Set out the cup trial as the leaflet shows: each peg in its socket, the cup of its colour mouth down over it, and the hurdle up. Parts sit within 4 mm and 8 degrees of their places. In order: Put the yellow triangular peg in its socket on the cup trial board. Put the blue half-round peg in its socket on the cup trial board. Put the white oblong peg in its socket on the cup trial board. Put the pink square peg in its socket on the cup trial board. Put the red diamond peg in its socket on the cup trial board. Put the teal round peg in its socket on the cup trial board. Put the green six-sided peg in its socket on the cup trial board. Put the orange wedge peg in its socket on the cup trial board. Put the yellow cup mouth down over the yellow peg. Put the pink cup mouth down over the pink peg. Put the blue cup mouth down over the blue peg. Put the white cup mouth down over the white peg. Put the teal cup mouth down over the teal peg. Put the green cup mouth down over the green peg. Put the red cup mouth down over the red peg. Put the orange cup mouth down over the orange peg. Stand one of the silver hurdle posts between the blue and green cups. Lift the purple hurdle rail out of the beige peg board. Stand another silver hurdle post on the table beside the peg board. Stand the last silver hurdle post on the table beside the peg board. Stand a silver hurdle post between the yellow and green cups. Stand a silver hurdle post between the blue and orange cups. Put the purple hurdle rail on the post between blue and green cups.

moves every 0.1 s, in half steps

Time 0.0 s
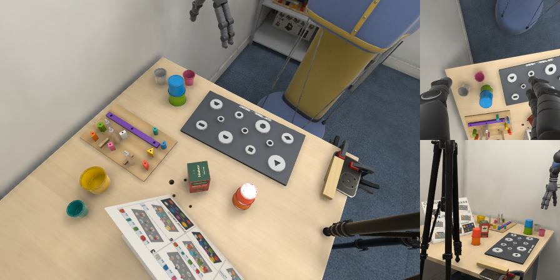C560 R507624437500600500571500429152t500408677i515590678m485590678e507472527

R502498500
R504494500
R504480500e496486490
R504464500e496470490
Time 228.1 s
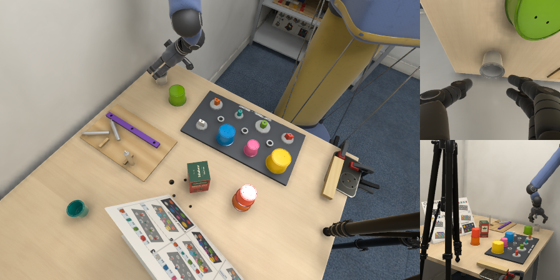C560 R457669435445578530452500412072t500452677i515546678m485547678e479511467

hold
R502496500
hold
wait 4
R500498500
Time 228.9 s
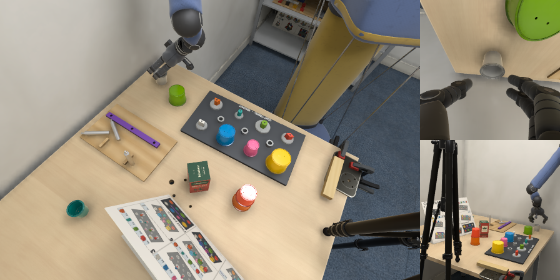C560 R457669435445578530452500412072t500452677i515546678m485547678e479511467

hold
hold
hold
R502508500
R500522500
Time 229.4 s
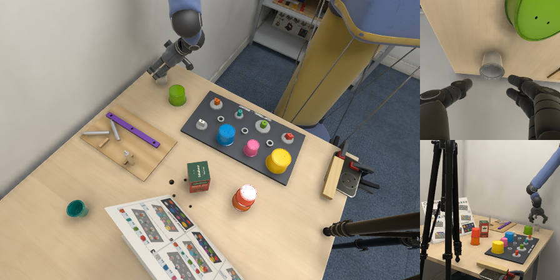C560 R457670435445578530452500412072t500452677i515546678m485547678e479512466

R498536498
R500544498t500504500i500496500m500496500
R500542498t500505500i500495500m500495500
R502534500t500505500i500495500m500495500
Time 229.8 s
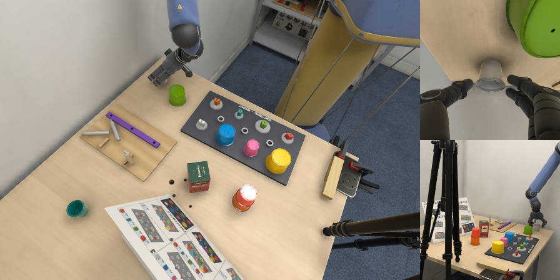C560 R456680434445578531452500412067t500454677i515544678m485544678e477518459

R504522502t500505500i500495500m500495500
R504514500t500505500i500495500m500495500
Rt500505500i500495500m500495500
R502498502t500505500i500495500m500495500
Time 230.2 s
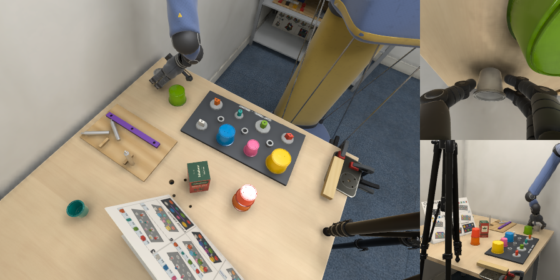C560 R456684434445578530452500412056t500460677i515538678m485539678e476520456

Rt500505500i500495500m500495500
Rt500505500i500495500m500495500
Rt500505500i500495500m500495500
Rt500501500i500499500m500495500
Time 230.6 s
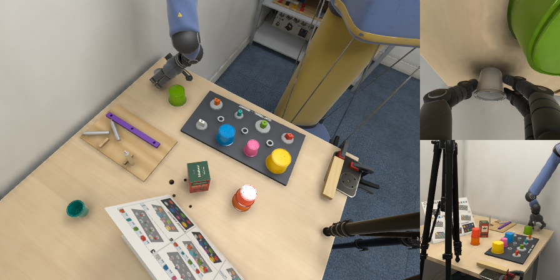C560 R456684434445578530452500412046t500465677i515534679m485533678e476520456

Rt500502499i500498499m500499499
Rt500506499i500496499m500497499
Rt500510497i500493498m500495498
Rm500494499
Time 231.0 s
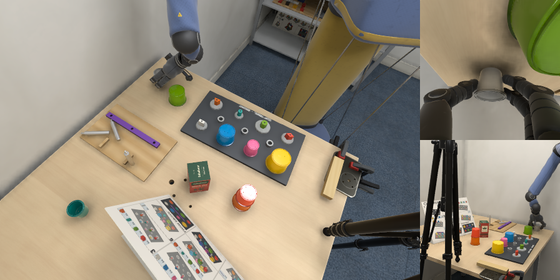C560 R456684434445578530452500412045t500466676i515533678m485533678e476520456

R502496500t500509498i500492499m500493499
R502484500i500492498
R504466500e504490524
R510436492500496498500
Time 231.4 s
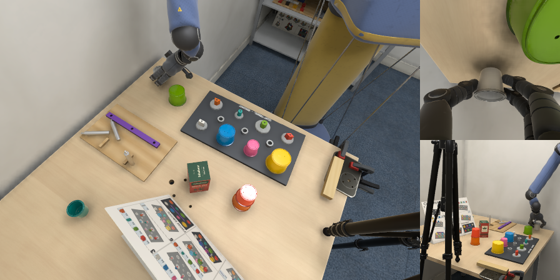C560 R456679434445578530452500412044t500466676i515533678m485532678e477518459

R518408480498494494500
R533398461494488490500
R549400441492482486500e527452573
R561416425492478480500e523470558
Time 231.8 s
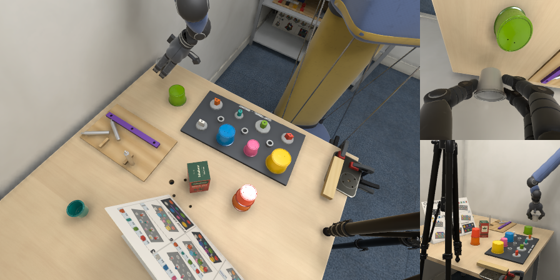C560 R465658424450584520462500407044t500466676i515533678m485532678e482506475

R568434413492474476500e519482546
R572450407491472474500
R574462403493470474500
R576468400495470472500
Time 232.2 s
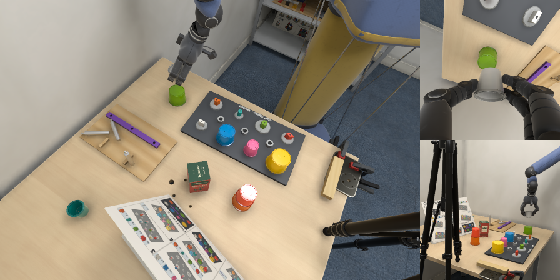C560 R481648403464593506484501401044t500466676i515533678m485532678e485504481

R580474396495470470500e490524482
R580482396497470470500e483536470
R580488394497468470500e479540452
R580490394499468470500e477542434
